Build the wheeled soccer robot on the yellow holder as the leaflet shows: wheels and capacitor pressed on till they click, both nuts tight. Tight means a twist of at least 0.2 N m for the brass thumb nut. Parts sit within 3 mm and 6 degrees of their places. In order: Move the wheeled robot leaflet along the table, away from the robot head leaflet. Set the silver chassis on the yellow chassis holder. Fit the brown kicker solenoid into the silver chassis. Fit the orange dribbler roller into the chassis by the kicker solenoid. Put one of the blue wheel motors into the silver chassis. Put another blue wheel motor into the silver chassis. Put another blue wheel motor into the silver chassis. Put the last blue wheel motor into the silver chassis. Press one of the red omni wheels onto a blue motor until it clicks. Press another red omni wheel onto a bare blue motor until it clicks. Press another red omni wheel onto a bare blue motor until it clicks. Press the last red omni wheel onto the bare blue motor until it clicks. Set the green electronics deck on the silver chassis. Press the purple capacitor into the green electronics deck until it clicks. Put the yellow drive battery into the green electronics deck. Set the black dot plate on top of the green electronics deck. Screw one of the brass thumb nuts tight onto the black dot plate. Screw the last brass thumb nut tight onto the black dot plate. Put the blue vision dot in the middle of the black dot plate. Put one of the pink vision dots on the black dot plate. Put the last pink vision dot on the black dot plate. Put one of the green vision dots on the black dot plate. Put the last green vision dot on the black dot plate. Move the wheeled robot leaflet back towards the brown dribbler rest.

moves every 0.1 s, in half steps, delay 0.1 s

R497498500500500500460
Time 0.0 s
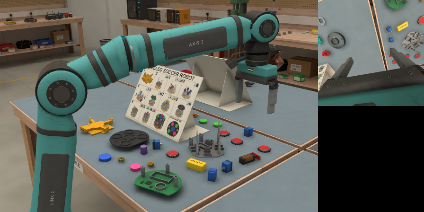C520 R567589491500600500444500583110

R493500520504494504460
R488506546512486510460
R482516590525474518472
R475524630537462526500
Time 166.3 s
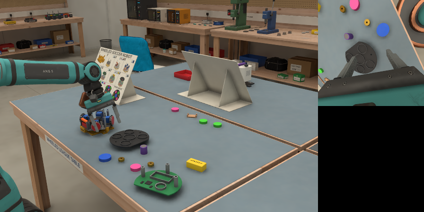C520 R445638577528596489407523470086

R584496391512536508500
R586496389512536508500
R587496388511538509500
R590496385511540509500
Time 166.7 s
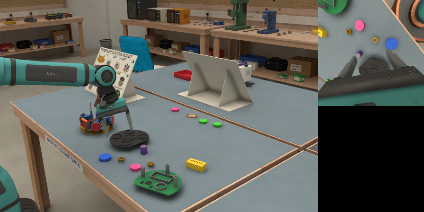C520 R459638559521597492402520491086

R593494383511540509500
R598496376511542512500
R603494369511544512500
R606496363509546513500
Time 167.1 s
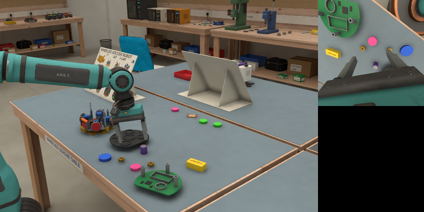C520 R473637540513599496402514515086

R606498363508546515500
R601506370506546513500
R589516384504542513500
R565530414504532510500
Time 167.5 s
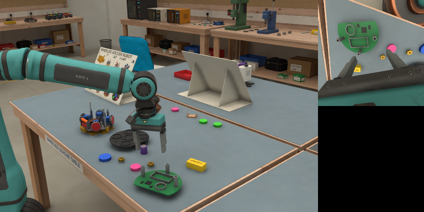C520 R490638519505600499409504541086

R541536447501522507500
R518528475
R506514492499506501500
hold
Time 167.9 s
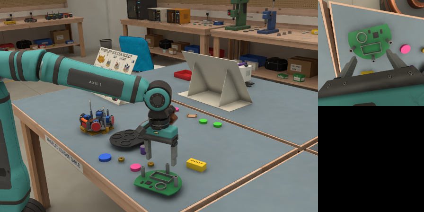C520 R497643510500600500414500552086

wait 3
R497498500
R496498501
R496498504
hold
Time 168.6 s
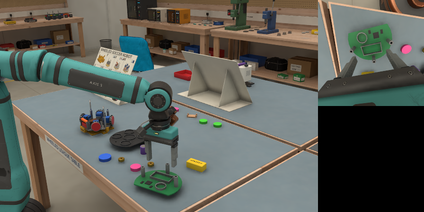C520 R497643509500600500415500552086

hold
hold
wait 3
R497520500
R496542498
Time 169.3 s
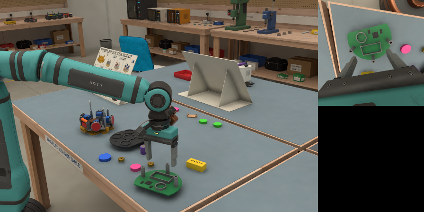C520 R497643510500600500415500552086

R496566498
R497572500
R496564501
R496548501
